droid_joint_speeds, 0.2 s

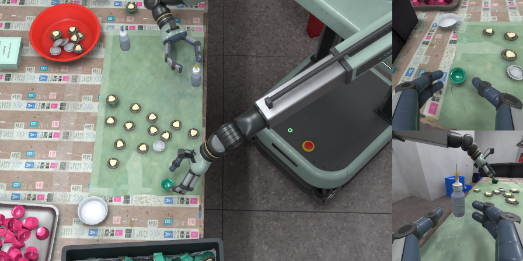R joints 43 64 189 68 -109 -33, 513 -312 51, 26 95 -18, 96 -27 0, 53, tips 0 -35 145, 12 35 146, -12 35 146. L joints -13 78 233 14 -38 56, 820 -45 51, 60 -29 -74, -58 -80 -15, 53, tips 0 36 145, 12 -34 146, -12 -34 146. Torso joints 596. Camera 1260 504 1755, -31 -32 -89, -72 69 0

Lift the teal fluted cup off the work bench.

[-0.16, -0.06, -0.033, 0.07, 0.16, 0.00, 0.62, 0.000, -0.002, 0.000, 0.000, -0.002, 0.000, 0.000, -0.002, 0.000, -0.01, -0.07, 0.054, 0.06, 0.09, -0.02, 0.61, 0.000, 0.002, 0.000, 0.000, 0.002, 0.000, 0.000, 0.002, 0.000, 0.000]
